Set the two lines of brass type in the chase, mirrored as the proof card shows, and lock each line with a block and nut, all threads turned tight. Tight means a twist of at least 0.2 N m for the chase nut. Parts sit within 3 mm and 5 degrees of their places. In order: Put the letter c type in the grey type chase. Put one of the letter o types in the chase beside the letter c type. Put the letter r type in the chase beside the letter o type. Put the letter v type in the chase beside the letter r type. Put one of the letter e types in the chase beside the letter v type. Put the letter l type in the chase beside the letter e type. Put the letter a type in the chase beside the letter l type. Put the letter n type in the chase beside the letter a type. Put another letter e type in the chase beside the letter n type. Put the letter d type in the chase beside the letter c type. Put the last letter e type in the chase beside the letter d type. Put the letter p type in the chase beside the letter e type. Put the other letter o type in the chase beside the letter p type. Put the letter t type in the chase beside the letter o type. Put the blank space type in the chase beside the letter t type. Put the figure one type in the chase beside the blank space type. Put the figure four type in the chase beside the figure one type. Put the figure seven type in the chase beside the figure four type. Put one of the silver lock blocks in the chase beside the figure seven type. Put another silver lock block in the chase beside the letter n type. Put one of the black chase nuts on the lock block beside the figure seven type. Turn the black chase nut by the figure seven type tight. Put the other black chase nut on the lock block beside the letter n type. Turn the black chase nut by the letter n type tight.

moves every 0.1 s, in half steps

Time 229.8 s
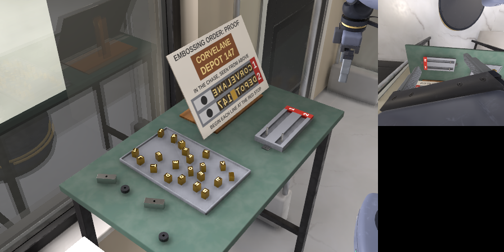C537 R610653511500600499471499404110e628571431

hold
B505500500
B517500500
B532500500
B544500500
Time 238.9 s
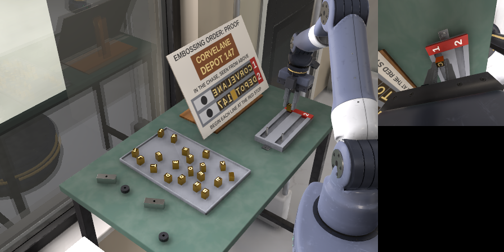C537 R586711551491599489579500438019e594600491

hold
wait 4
R500500500
R500504502
R498508504
R498508502
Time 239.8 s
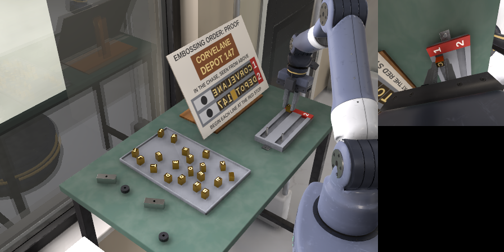C537 R586713552491599489579500438019e594601492

R500508500
R502510500
R502510500
R502508500
R502506502
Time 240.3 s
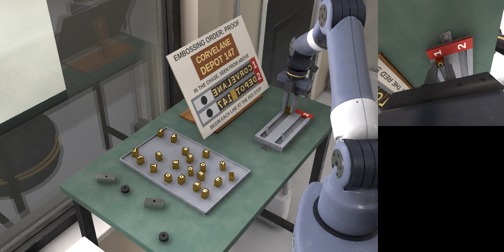C537 R586716552491599489579500438019e594603494

R502504502500500500510
R502500500500500500508
hold
hold
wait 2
R498486498
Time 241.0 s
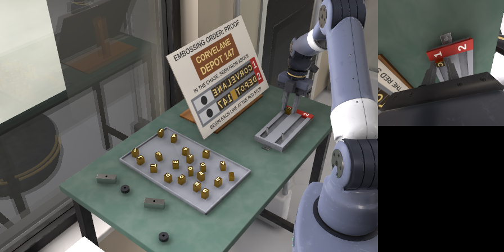C537 R587716553491599489579500438027e594603494

R494472494500502500505
R473466474500506498500
R445466451502512496500
R412478425502522496500
R391492404502528494500
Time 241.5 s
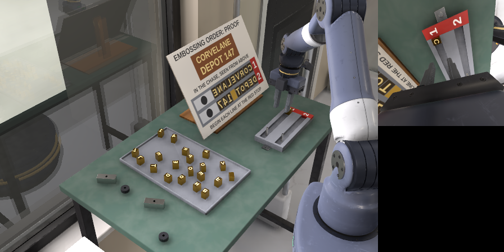C537 R575709543493599491572499431032e588594485

R380500393500530494500
R380500393502530496500
R380500393502532496500
R376498391502532496500
R378498393502530496500
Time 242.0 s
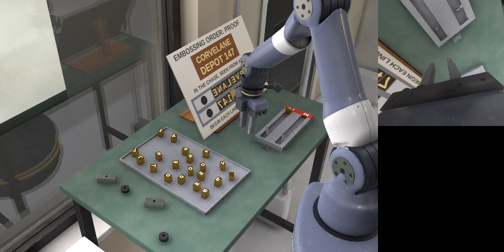C537 R542709513496600495549498413032e571585468

R378500393502530496500
R380500393502530498500
R384500397502530498500
R395498408502528498500
R410500423500522498500
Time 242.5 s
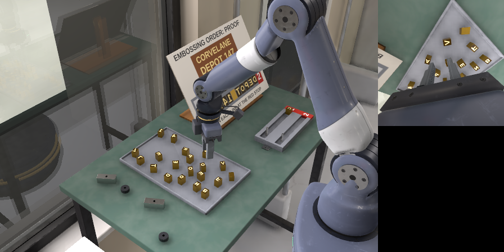C537 R511709485500600500522500403032e555585453

R439504446500514500500
R466508472500508500500
R485510489
R496510498500502502500
R500506500
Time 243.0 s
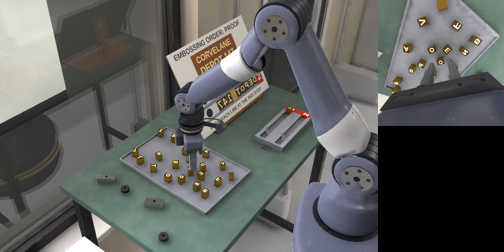C537 R501711477501600500515500401032e549587450

hold
hold
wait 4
R504500500
hold
hold
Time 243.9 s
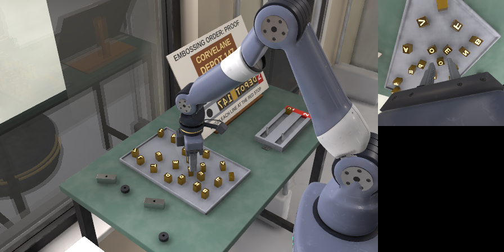C537 R502711477500600500514500401032e549587450

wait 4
R500502502
R500504502
R500508502
R502514500500502500500
R502518500
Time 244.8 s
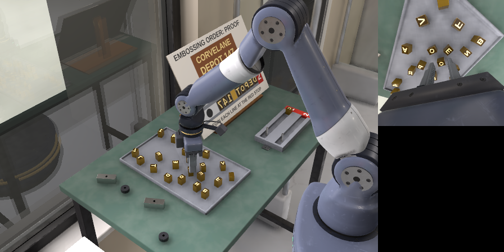C537 R501713478500600500514500401032e548589451

R502520500
R502516500
R502508500500500500484
R500502500
hold
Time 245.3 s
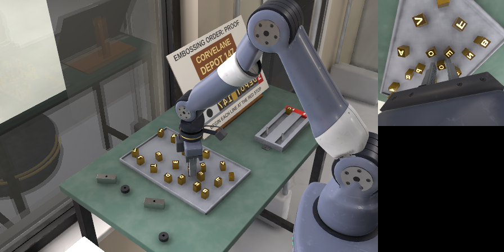C537 R501717478500600500514500401023e546591452

hold
R502496500
R502484500
R504466502500502500495
R517450513500512500500
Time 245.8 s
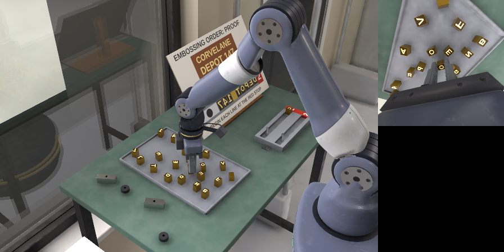C537 R502714478500600500513500401019e548589451

R536444528498526500500
R571462558498556500500
R603482588500584500500
R620496603500596500500
R626498607500600500500
